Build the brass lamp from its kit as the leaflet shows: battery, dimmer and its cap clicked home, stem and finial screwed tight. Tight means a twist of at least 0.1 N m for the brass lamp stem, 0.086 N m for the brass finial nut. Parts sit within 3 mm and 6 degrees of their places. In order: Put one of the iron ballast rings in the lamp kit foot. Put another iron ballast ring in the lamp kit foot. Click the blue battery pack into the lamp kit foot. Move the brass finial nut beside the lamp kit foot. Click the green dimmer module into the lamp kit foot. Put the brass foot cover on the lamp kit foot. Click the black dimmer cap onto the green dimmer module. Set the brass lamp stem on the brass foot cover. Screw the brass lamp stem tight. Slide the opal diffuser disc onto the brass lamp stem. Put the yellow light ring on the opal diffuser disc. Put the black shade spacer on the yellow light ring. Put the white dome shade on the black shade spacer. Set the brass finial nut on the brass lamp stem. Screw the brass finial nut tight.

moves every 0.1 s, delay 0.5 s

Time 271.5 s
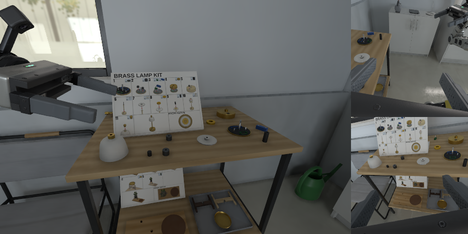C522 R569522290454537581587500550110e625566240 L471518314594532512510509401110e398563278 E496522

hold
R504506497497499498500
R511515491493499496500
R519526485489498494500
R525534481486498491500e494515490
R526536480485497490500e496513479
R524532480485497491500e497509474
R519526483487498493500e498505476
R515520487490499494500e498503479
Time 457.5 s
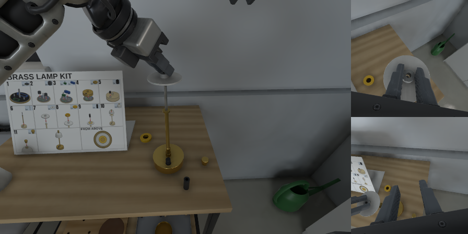C536 R535496347471571565591500541034e602506299 L496530336548571552573500432020e420531275 E476536

L500503500e502504501
L500502500
hold
hold
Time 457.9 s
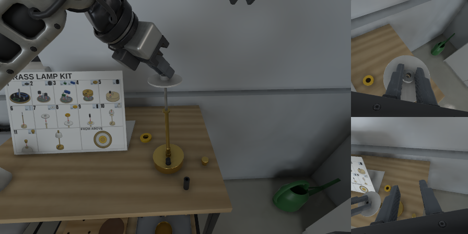C536 R535496347471571565591500541034e602506299 L496531336548571552573500432020e419532275 E476536

hold
R494508505500496500538 L500509500
R488518512500492500500 L500517500
R482530519500488500500e504513503 L500524500
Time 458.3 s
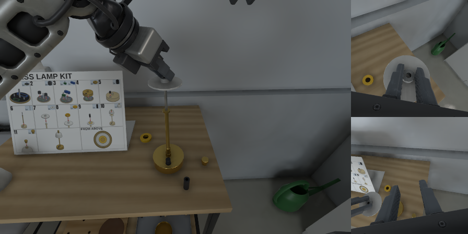C536 R535496347471571565591500541034e602506299 L496532336548571552573500432020e419534275 E476536

R478536522500485500500e503513504 L500525500
R476539524500484500500 L500525499
R475540524500483500500 L500523500
R475541524500483500500 L500520500
R474541522500483500500 L500516500
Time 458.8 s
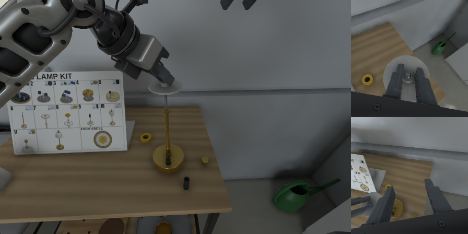C536 R532500350468571563589500546067e603507300 L496536336548571552573500432020e419536275 E476536

R473543519500482501500 L500512500
R472544516500482501500 L500509500500500500510
R472544513500483500500
R471543509501483500500e485507514 L500499500
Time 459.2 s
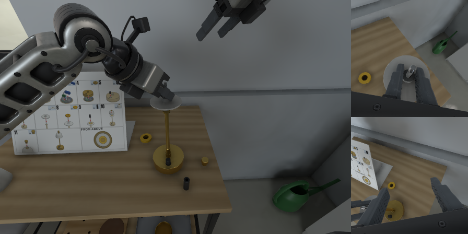C536 R522516359455571554576500565072e603514302 L496547336548571552573500432020e417543273 E476536

R471544505501483500500 L499488500
R471544503500483501500 L500475500
R470545500500483501500 L500461500
R470545497500483500500 L500455500
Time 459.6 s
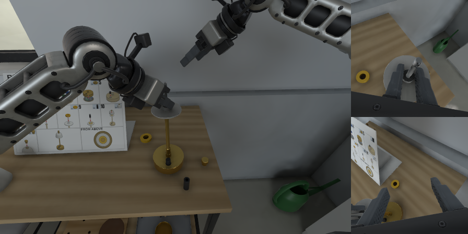C536 R511534368442571540557500582072e599519307 L496552336548571552573500432026e416546272 E476536

R470544494500483500500 L495459498
R470544492500483500500 L488468494
R471545491500483500500 L473477488
R472544491500483500500 L460483482e475500487
